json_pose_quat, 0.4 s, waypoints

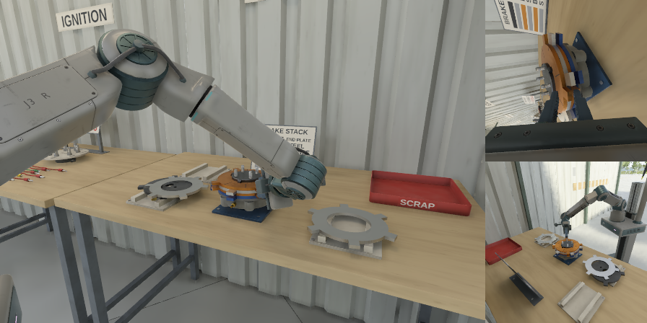R 696 218 103, 23 88 -42, -11 -41 -91, 25. Base. Camera 260 -327 370, 55 79 -27, 82 -57 -2
{"arm": {"position": [0.696, 0.218, 0.103], "rotation": [0.533, -0.836, 0.112, -0.069], "gripper": 0.025}, "base": [0.000, 0.000, 0.000]}

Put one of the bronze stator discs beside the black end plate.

{"arm": {"position": [0.698, 0.223, 0.114], "rotation": [0.567, -0.813, 0.109, -0.075], "gripper": 0.022}, "base": [0.000, 0.000, -0.001]}
